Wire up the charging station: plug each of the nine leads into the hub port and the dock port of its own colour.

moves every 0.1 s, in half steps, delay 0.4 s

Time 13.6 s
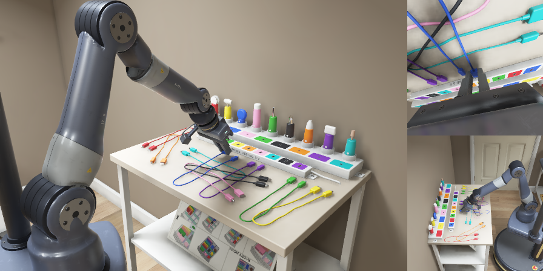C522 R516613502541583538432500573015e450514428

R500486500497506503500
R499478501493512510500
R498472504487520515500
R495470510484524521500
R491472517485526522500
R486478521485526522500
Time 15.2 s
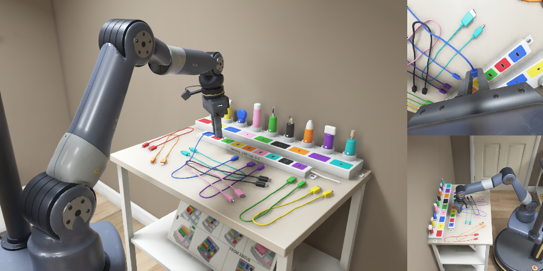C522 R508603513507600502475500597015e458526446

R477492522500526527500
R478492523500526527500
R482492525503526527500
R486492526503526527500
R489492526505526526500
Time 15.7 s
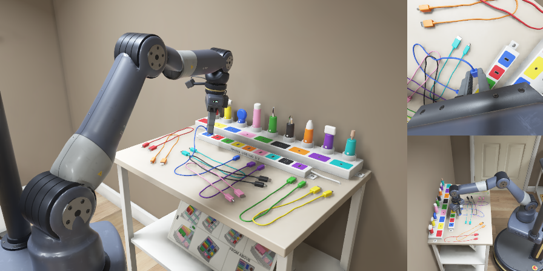C522 R502602519483599500500500600015e464533452

R493492528508526526500
R497490530508528526500
R502492531508528526500
R506494530510526526500
R510494529512526524500
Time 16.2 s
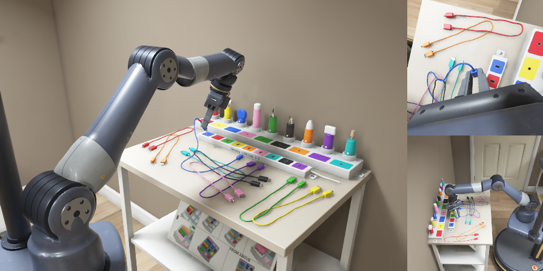C522 R498600526460591509523500597015e470541455

R512498527513526523500
R512504524515526522500
R512514519515528522500
R510522510515528522500
R504524504516526520500
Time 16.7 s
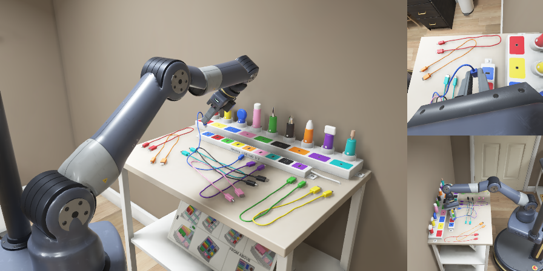C522 R500599536444577531548501587015e477547455

R503520500514520515500
R501512499508514509500
R499504499504508504500
R497500497503502503500
hold
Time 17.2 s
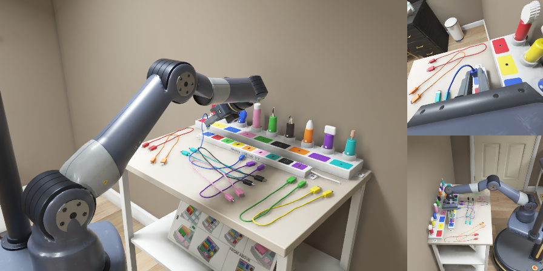C522 R502604539440559554567501574015e480545451

hold
hold
hold
hold
R497496497
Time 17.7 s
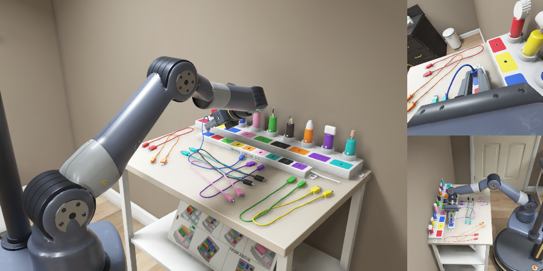C522 R502605539441557557570501572015e480545451

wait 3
R499502499501502499500
R499504501
R499506501503500500500
R499508499
R499510496
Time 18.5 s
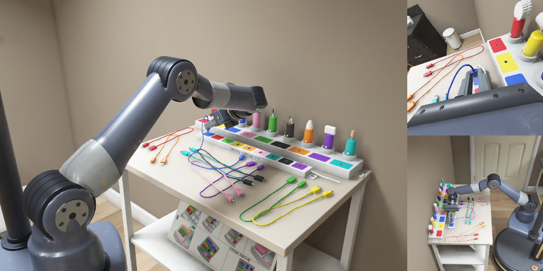C522 R502606539441557558570500571015e480545451

R499510496
R500514497
R499522499
R497528497
R497532497
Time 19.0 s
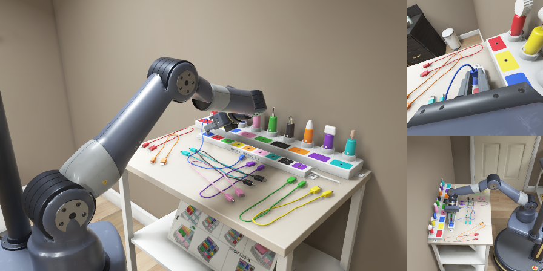C522 R502608540441556558570499571015e480545451

R497528497
hold
hold
R496512498
R496502498494500497512
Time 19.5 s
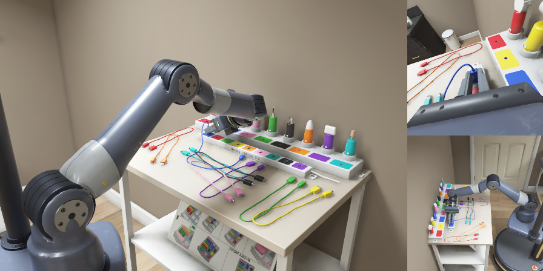C522 R502610540441554560570499571015e481547451

R497498497
hold
R497498497
hold
hold
hold
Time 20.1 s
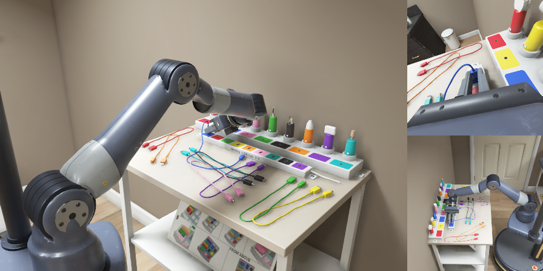C522 R502610540441556559570499571015e481546451

hold
R513482482
R527468470
R525470474499498499500
R512484486497494497500
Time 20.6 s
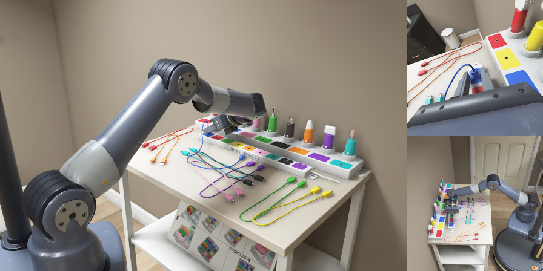C522 R502610539441556558570500571027e480546451

R507486490492486491500
R508482488488478484491
R509480483485472481500
R511484479487472480500
R511488479487472480500
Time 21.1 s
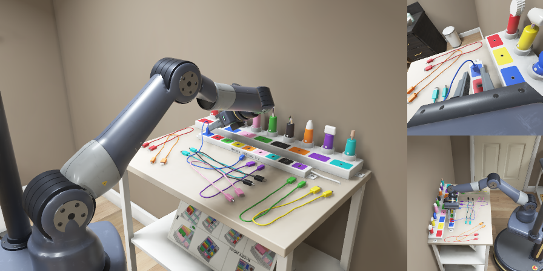C522 R507604534440562551565500576026e482546449

R508490476488472478500
R509494475490470477500
R511494474490470477500
R511498474491472476500
R511498474494472476500
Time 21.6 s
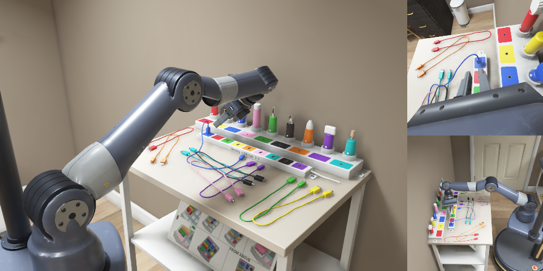C522 R510601529444578527543500590018e483553454

R510494472494472476500
R511498474494472476500
R509498475497470476500
R509496475498470474500
R511496474500472473500
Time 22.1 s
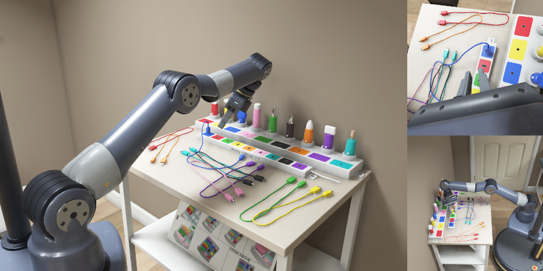C522 R514600523458591507517500598018e481554457

R511498474501472475500
R511498474502472476500
R512496475504472475500
R511496474505472473500
R511496474507472475500
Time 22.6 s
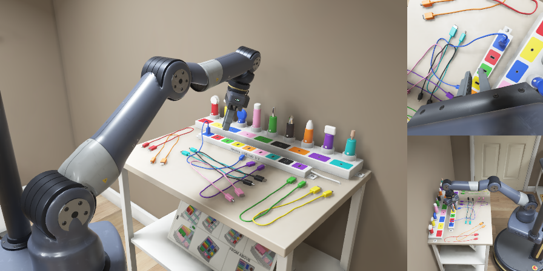C522 R517600516480598498490500600018e474543454

R511496474508472476500
R512496475508472476500
R509496475509472475500
R509496475511472476500
R511496474512472478500
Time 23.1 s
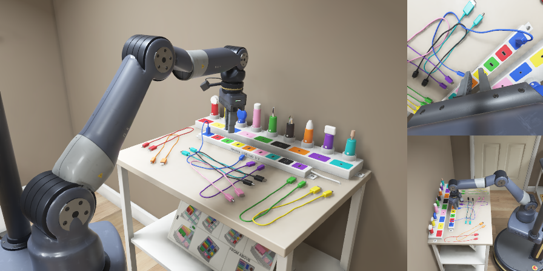C522 R520600510503600502465500594018e466530446

R511498474514472479500
R511498474516472479500
R511496474515472481500
R511496474516472482500
R511498474518472481500
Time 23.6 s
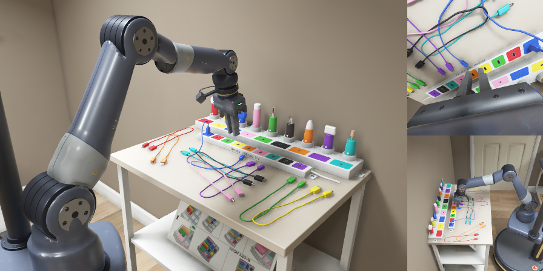C522 R523600503522596516441500581018e458519435

R512502475519472482500
R509508478520472484500
R506516483520472487500
R502518490520472487500
R502516496517478489500
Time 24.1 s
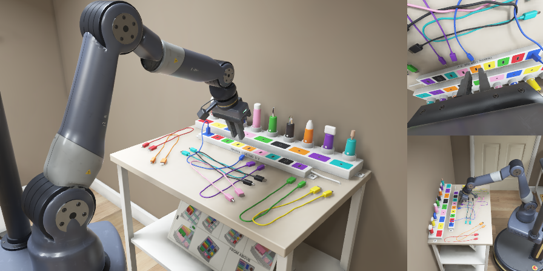C522 R526600497531588536424500565018e453513424

R500510497512486492500
R500504497504492496500
R499502499501496499500
hold
hold
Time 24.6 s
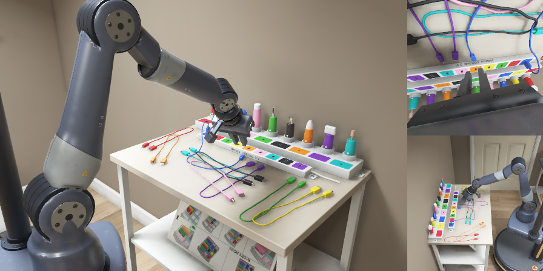C522 R527605495530577556412500547018e454512420

R499498499501498499500
hold
hold
hold
hold
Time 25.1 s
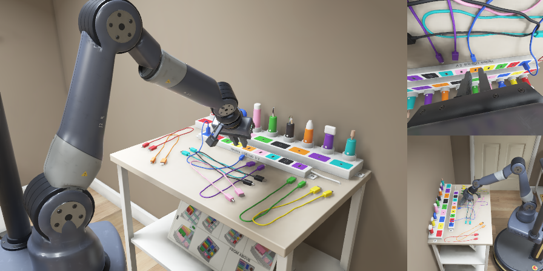C522 R527605495529576557411501545018e455512420

hold
R501500499
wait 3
R505532514501500501500
R510562526
R508560520499498501500
R501536504
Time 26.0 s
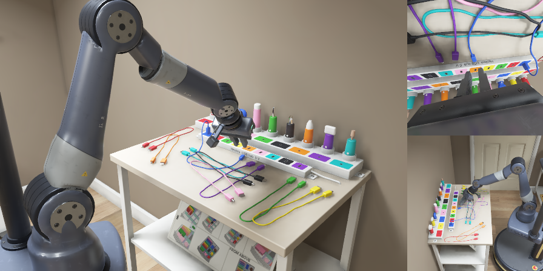C522 R527605495529576557411501545018e455513420

R499518499
R499510499
R499504499
hold
hold
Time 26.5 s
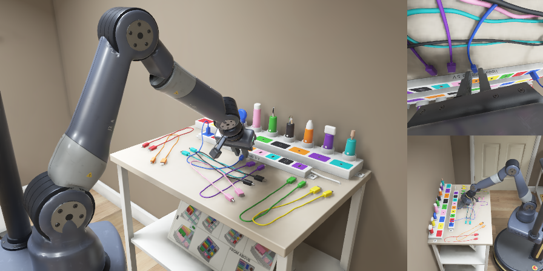C522 R529617499528577557410500544018e462517427

R499498499501500501482
hold
hold
hold
hold
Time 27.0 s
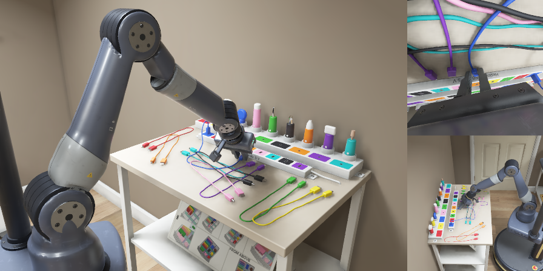C522 R529618499528577558410499544012e462518427

R500494497
R500486497
R499476499
R500472500
R500480500
hold
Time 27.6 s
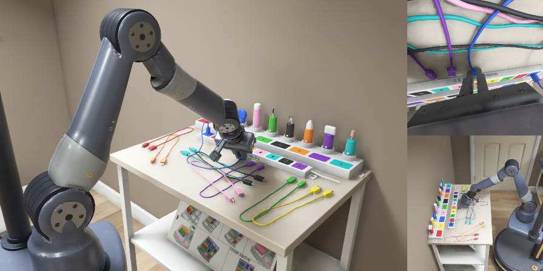C522 R529616499528577558410499544011e462517426

R499498499
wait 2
R500494497499502499500
R500486500496506501500
R497478503488514508500
R497472506481522512500
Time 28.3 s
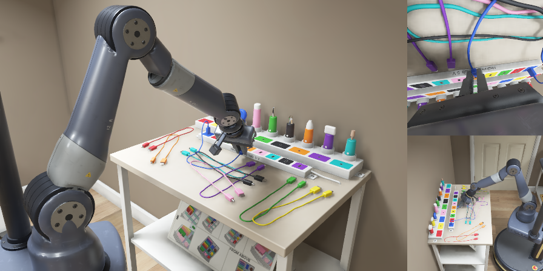C522 R529613499528577558410499544011e460516425

R497470511477526513500
R498472515478528515500
R495480518480530516500
R491486522478530518500
R486490524479530519500
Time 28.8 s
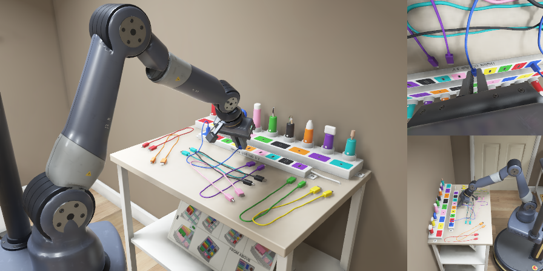C522 R528607501529585543418499557011e457516427

R482492522482528519500
R478494520484528521500
R477496519485530522500
R474496516486530524500
R471494513486528524500
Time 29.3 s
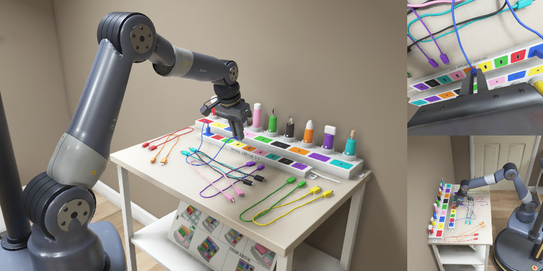C522 R525603508521596516438500579011e460521437

R471494510488528522500
R471494510491530522500
R471492510492532524500
R473492512493532525500
R475492515495530524500
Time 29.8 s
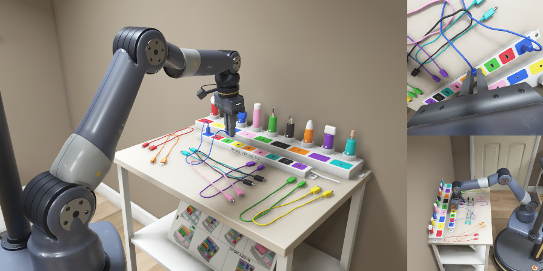C522 R518602512502600501462500593011e464529446

R478492518495530524500
R482492522498532524500
R489492524501532524500
R495490527502532523500
R499492528501534521500
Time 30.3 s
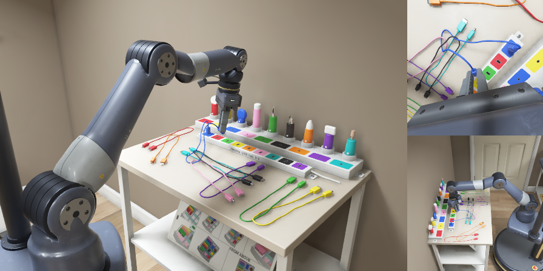C522 R511600517479598498491500600011e470538453

R503492527503534521500
R506494527505534520500
R509494527506534519500
R509494527506536519500
R512494524508536517500
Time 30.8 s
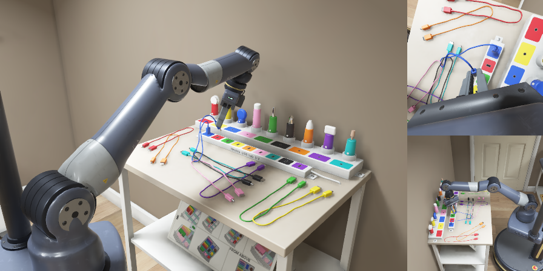C522 R511599524462592507519500598011e477549457

R513494526508536514500
R513494526509536513500
R515494525509536513500
R515494525510536510500
R516496523511536509500
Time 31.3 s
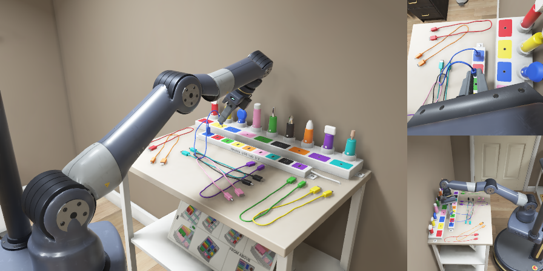C522 R514597532453583529553500585011e483554456

R516496523511538509500
R518498522510538507500
R518500522510538505500
R516502520510538505500
R516508518510538505500
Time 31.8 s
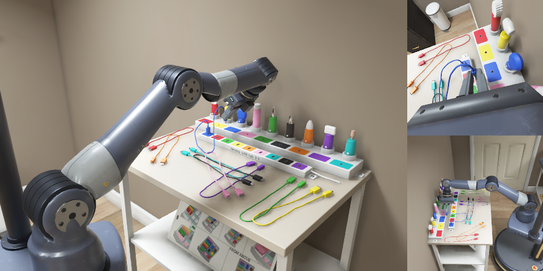C522 R519597539458575552578500562011e482549452

R515514516510538505500
R511516512510538502500
R507520507508536500500
R504516502507530502500
R501510499506520500500
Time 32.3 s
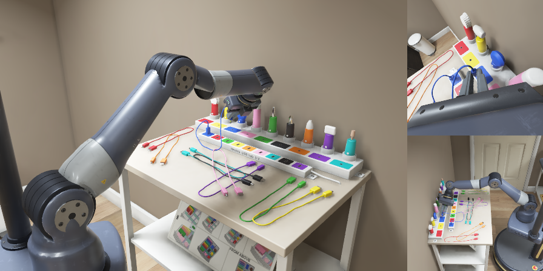C522 R524600545477568570595501531011e478541448

R500504497503512500500
hold
R497498497500502500500
hold
hold
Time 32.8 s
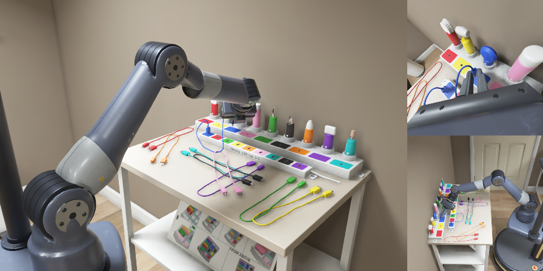C522 R525603546492564577599500511011e474535446

hold
R500502497
R500506494
R500508494
R499506496
R499508499
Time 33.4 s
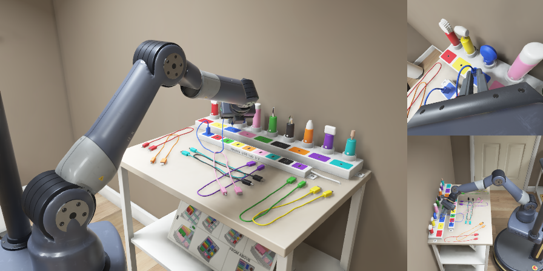C522 R524604546492564577599500510011e474535446

R499512499
R499518499
R497522497
R497528497
R497534497
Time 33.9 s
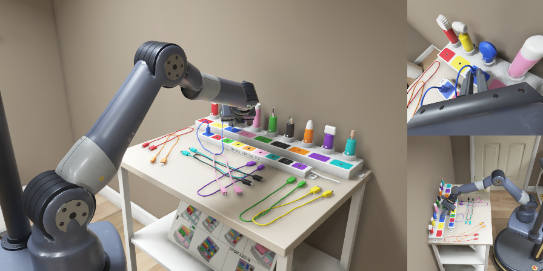C522 R525606546492564577599500510011e474536446

hold
hold
R497514497
R497502497494500500512
R497498497
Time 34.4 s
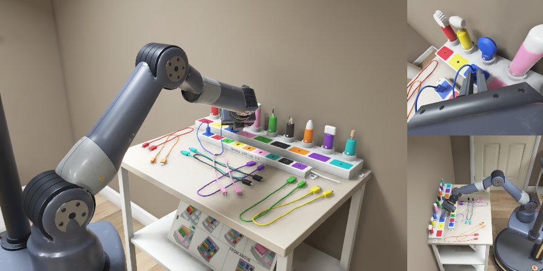C522 R525608545492562578599499510011e475537447

hold
hold
hold
hold
hold
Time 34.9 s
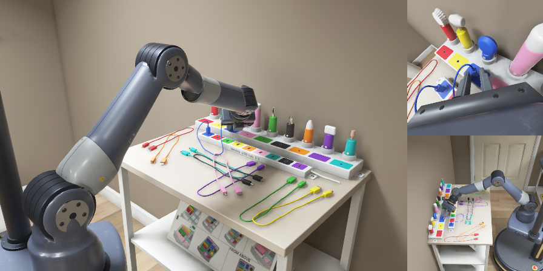C522 R524609545492564577599500510023e475536447

R501480477
R503464462
R503468468500498500500
R501484483496492501500
R497486491490482498500
R495484488486472497500
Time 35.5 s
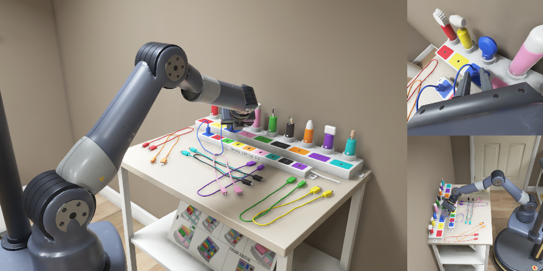C522 R525606543493564577599500510023e474533444

R495484486483468497500
R492484486482468495495
R488484487483466494500
R485486487485464492500
R485488487485466492500
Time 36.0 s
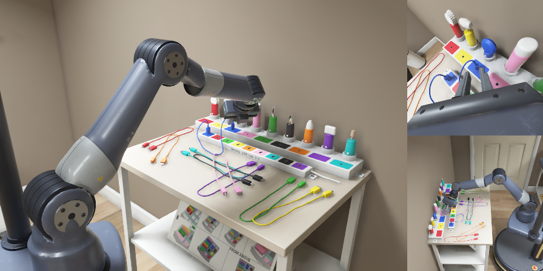C522 R524601538482570569597500525023e476536444

R482488489483466491500
R481490491485466490500
R479492489486466488500
R481492488488466487500
R479492489488464487500
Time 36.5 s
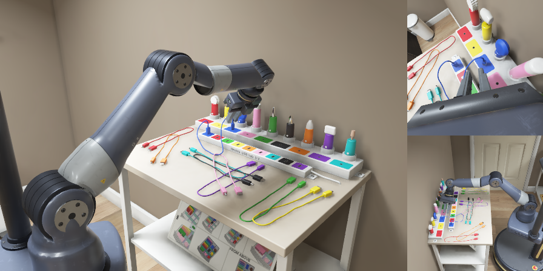C522 R521598535469581549584500554018e479543450

R481492491489464488500
R479494492491464487500
R478494491491466484500
R478494491491466484500
R478494491492466486500
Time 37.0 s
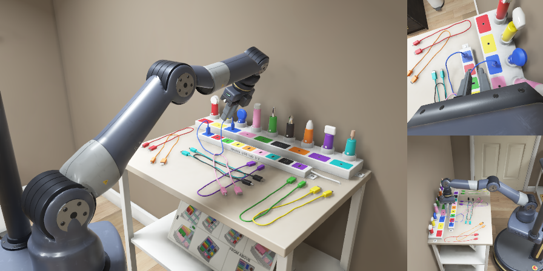C522 R516596533466590527562500578018e479550456

R479496492494464484500
R479496492496464484500
R479496492496466484500
R479496489498466483500
R478494491498464483500
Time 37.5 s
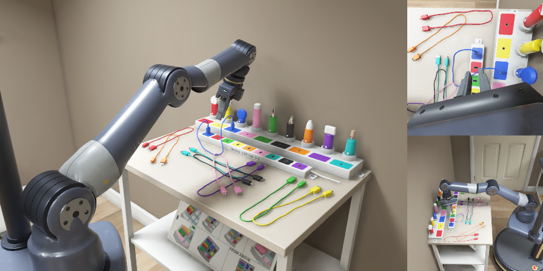C522 R511595531473596509534500594018e474550460

R479496492499464484500
R479498495502464485500
R479496492502464485500
R479494492502466485500
R479496492503464486500
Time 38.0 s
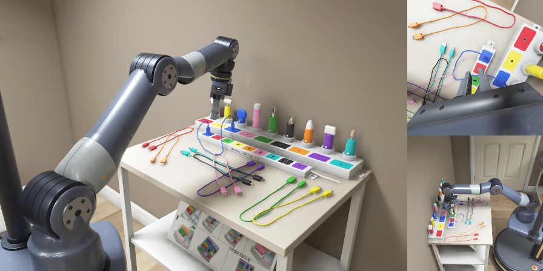C522 R505595530488599500498500600018e466542459

R478496494505464485500
R478496494506464486500
R478496494508464488500
R479498492506464489500
R479498492506464489500
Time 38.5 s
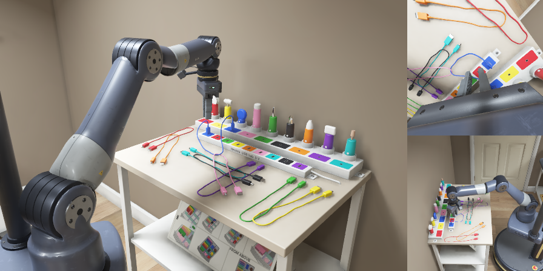C522 R500594528501600500468500595018e457531454

R479498495507464490500
R478496494510464490500
R480496494510464490500
R480496494509464492500
R479498495509464495500
